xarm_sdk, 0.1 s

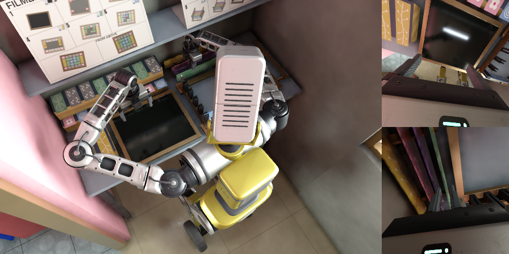R 568 -213 906, 0 0 -100, -99 10 0, 19. L 403 167 1053, 0 0 -100, 0 -100 0, 110. Base. Camera -214 311 2049, 39 -25 -89, -56 -83 -1
right.set_servo_cartesian([568.4, -212.6, 906.4, 179.9, -0.1, -95.8])
right.set_gripper_position(149)
left.set_servo_cartesian([403.1, 167.2, 1053.2, -180.0, 0.0, 0.0])
left.set_gripper_position(850)
base.move(0.0, 0.0, 0.0)

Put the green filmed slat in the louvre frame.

right.set_servo_cartesian([568.5, -218.4, 900.4, 179.9, -0.1, -95.7])
left.set_servo_cartesian([403.2, 167.1, 1053.2, -180.0, 0.0, 0.1])
base.move(0.0, -0.1, 0.0)
